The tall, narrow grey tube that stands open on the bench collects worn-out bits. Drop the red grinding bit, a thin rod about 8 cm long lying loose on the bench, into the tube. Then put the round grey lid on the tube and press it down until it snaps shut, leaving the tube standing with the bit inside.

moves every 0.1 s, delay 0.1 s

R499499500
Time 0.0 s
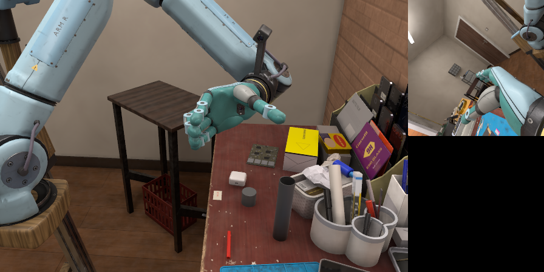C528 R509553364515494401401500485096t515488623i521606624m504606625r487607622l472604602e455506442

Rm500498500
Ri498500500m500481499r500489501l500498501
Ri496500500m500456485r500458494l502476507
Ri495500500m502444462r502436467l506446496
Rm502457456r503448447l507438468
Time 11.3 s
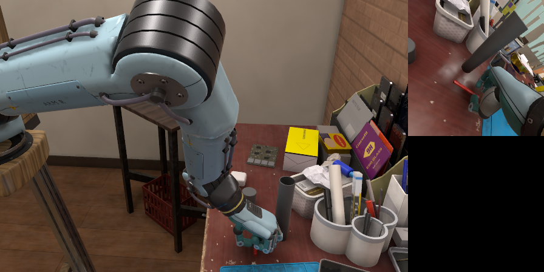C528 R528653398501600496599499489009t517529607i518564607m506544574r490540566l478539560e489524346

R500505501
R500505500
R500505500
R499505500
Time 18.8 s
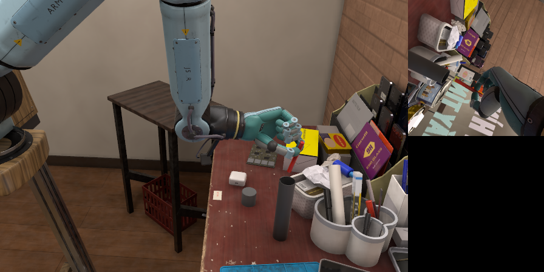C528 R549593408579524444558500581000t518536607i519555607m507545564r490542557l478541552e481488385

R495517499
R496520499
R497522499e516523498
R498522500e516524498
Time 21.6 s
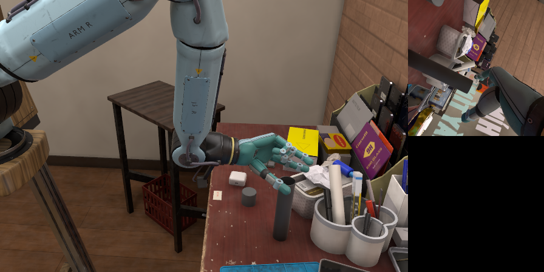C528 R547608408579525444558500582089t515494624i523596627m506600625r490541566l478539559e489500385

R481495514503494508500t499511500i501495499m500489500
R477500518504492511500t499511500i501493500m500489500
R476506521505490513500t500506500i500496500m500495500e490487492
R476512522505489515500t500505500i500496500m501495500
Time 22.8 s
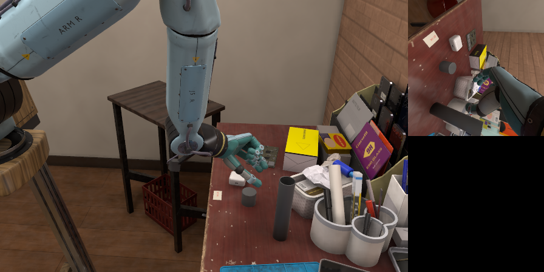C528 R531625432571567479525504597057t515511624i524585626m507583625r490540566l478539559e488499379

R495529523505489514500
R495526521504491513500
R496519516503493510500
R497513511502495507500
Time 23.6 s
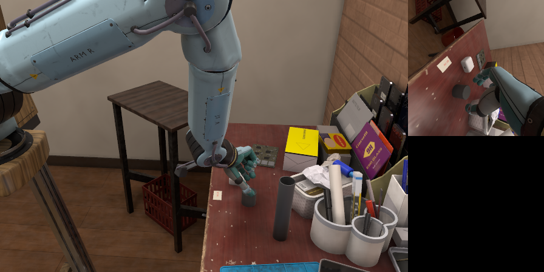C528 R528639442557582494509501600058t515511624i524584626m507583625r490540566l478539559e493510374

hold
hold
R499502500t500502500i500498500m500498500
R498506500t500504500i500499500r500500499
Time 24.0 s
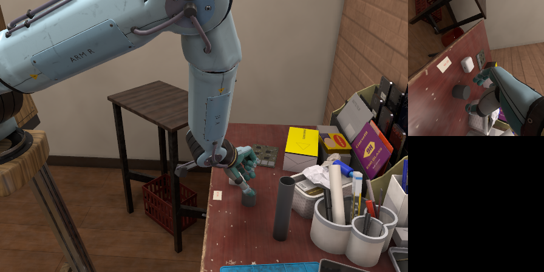C528 R528639442557582495509500600058t515511624i524584626m507583625r490540566l478539559e493510374

R498513500t500502500
R498517500t500504500i500497500m500496500
R498520500t500502500i500499500m500499500
R499518499t500503500i500499500m500499500r500500499l501500499
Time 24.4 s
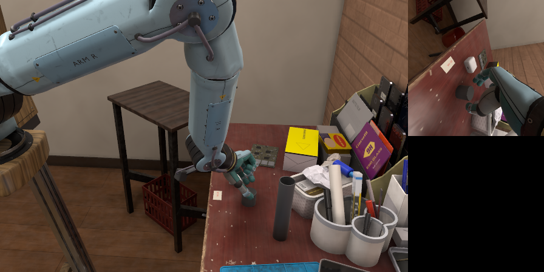C528 R528644442557582495509500600051t515514624i524581626m507580625r490540566l478539559e495515375

R498514499t500501500i500498500m500498500r500500501l501500500
R499508500t500501500i500499500m500498500r500500501
Rt500502500i500498500r500500499l500500499
Rt500500501i500498500r500500501l500500501
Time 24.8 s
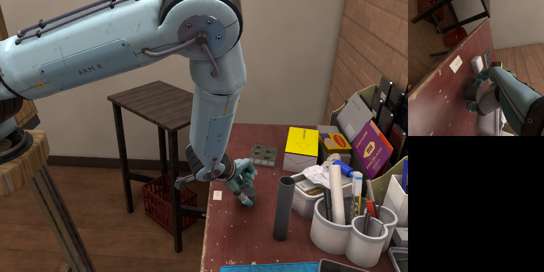C528 R528648442557582495509500600048t515516624i524580626m507578625r490540566l479539559e497519375

Rt500500501r500500501
Rt500502500i500497500m500496500r500500501l500500501
Rt500501500i500499500m500499500
R499499500t500504499i500498499m500498499r500500498l500500499
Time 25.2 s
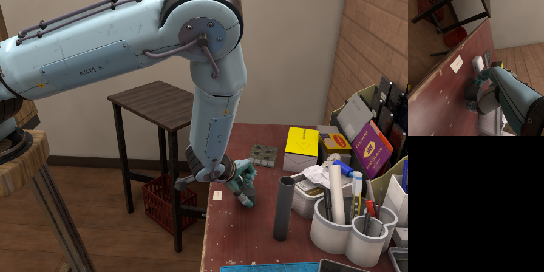C528 R528649442557582495509500600045t515517625i524577626m507576625r490540567l479539560e497519375

Rt500502500i500498500m500499500r500500499l500499500
Rl501500500
Rt500502500i500499500m500499500r500500499l500500499
Rt500501500i500499500m500499500r500500501l501500500
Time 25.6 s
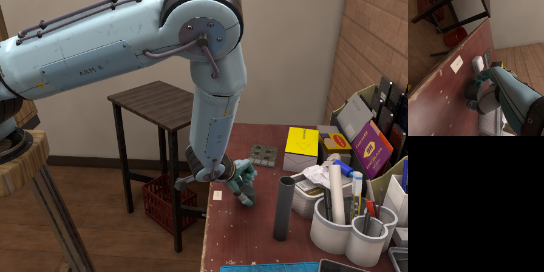C528 R528649442557582495509500600040t515520625i524575625m507575625r490540565l479539559e497519375

Ri500498500
Rr500500501l500500501
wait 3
R499497500
R500495500
R501488499500501501500
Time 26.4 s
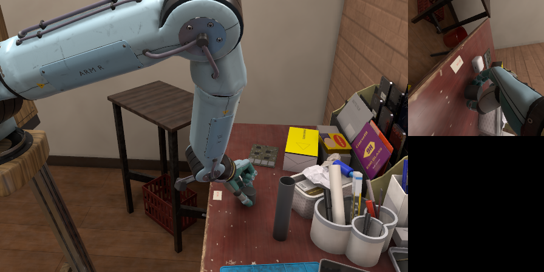C528 R528648442557582495509500600039t515520625i524574626m507574625r490540566l479539560e497518375

R503481497500502502500
R506471494501504503500e487474491
R510463490501506504500t499501499e482467489
R513457487501508505500e477460489
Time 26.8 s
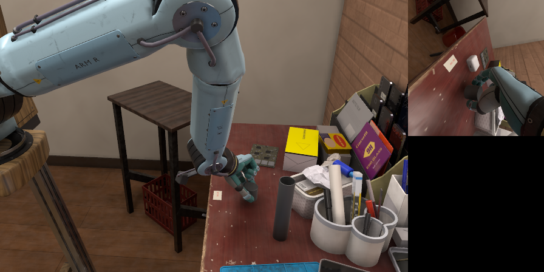C528 R529641441555583493512500599039t515520625i524574626m507574625r490540566l479539560e493510373

R515452485501510506500i500499499e473457491
R516451484501511506500t500501500
R516450483502512506500
R516451481502512506500
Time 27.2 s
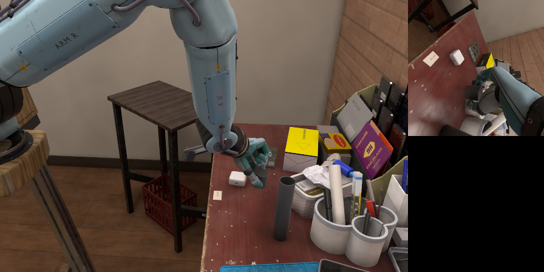C528 R534628436549586489522500598039t514520624i524574625m507574625r490540566l479539560e486499371

R516451479502512507500t501502500m500499500r500500498l500500499
R516453476502513507500l500500498
R516456473503513507500r500500497
R516464468504514508500r500501498l501501498
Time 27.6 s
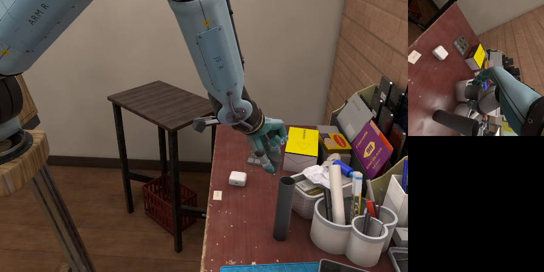C528 R539611428540590485536500593038t515520624i524574625m507574625r490540565l478539559e475486368

R515473464504514509500t500502500m500499500
R513485463504512509500
R510495466504510508500l500500499
R507503474503508506500
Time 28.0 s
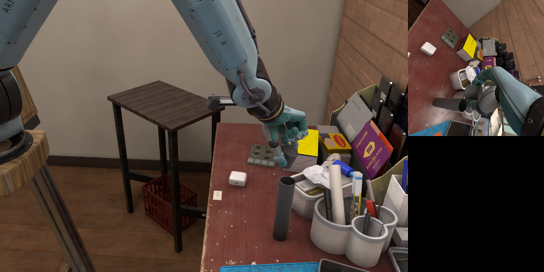C528 R544601415527595484552500585038t515521624i524574625m507574625r490541563l479540557e466481361

R504506482502505504500i500498501
R501505491501503502500t499502500m500499500
R500503496
Rm500498500
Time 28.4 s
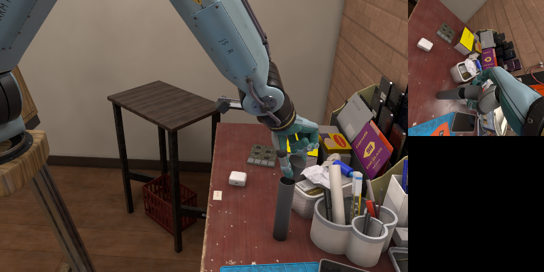C528 R546603409521597485557500582038t515521624i524573626m507573625r490541563l479540556e467482358

hold
Rl500500501
Rt501502500m500499500r500500501
Rt501501500
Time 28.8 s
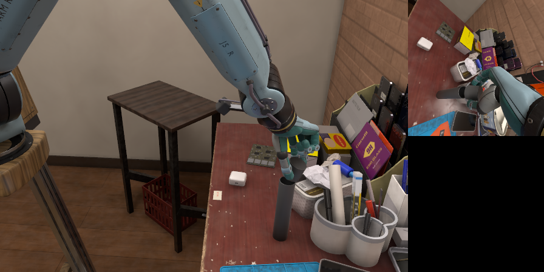C528 R546604409521597485557500582037t514520624i524573626m507573626r490541563l479540557e467483358

hold
R499499500l501499501
Rr500499501
hold
hold
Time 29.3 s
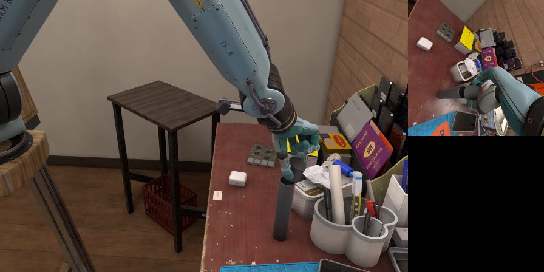C528 R546604409521597485557500582037t515520625i524573626m507573626r490540565l479539558e467483358

R499500501
R499501500
R498503500500500499500
R498505500
R498505500500501498500
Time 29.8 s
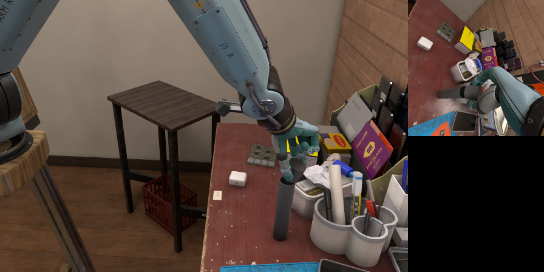C528 R546605408522596485557500582037t515520625i524573626m507573626r490540565l479539558e468483357

R498505500
R498504500
R498503500
R498501501
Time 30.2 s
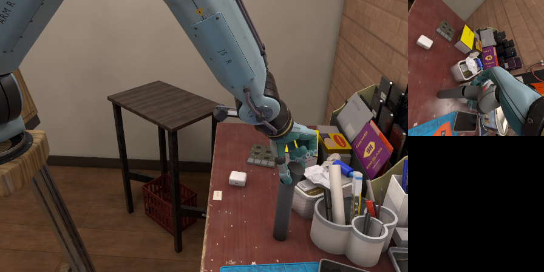C528 R545607408523596485558499581037t515520625i524573626m507573626r490540565l479539558e469484357

R497500501
R496499502
R496499502
R496499502500500499500
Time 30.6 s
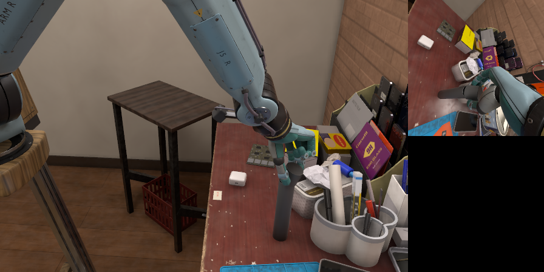C528 R544607409523596485558499581037t515520625i524573626m507573626r490540565l479539558e468484358

R497499502500500498500
R497499502499500497500
R497499502498500497500
R497500502497500496500
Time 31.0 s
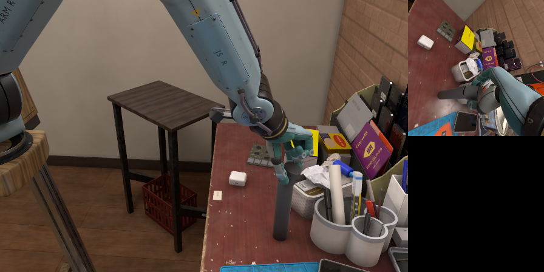C528 R544607409525595484558498581037t515520625i524573626m507573626r490540565l479539558e468483359

R498500501496500495500
R498500502496500495500
R497500501496500495500
R497500501497500495500
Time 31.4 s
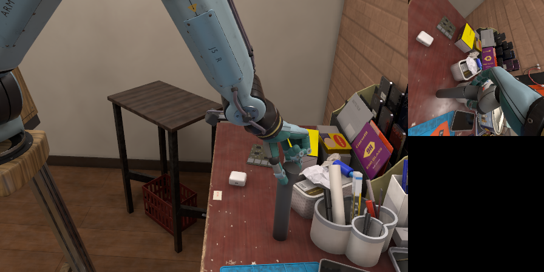C528 R544607410531593480558499581037t515520625i524573626m507573626r490540565l479539558e468482363

R497500501497500495500e501498507
R497501501496500495500
R497501502496500495500
R498501502496500495500
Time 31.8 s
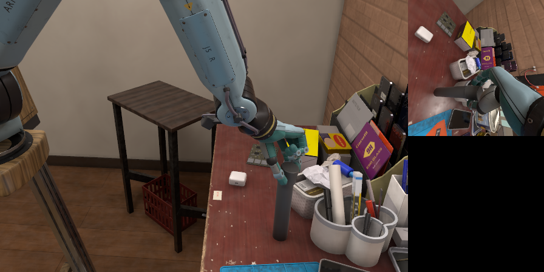C528 R543607410536590476558498582037t515520625i524573626m507573626r490540565l479539558e469481365

R498501501497500495500
R498500502497500495500
R497500501496500495500
R497501502496500495500
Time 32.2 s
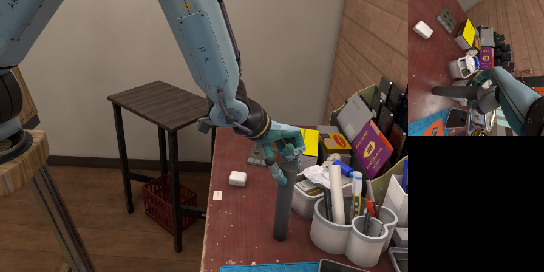C528 R543608410541587473558498582037t515520625i524573626m507573626r490540565l479539558e469480369

R498501501496500495500
R498502501497500495500
R499502500498500496500
R499502501498500497500
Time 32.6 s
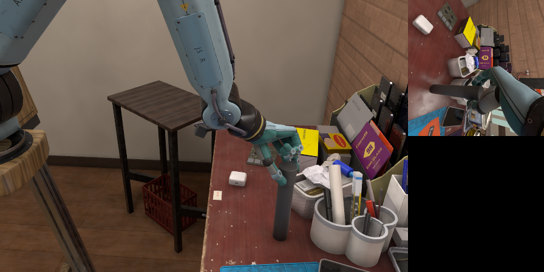C528 R543608410546584469558499582037t515520625i524573626m507573626r490540565l479539558e470480372

R499502500
hold
hold
hold
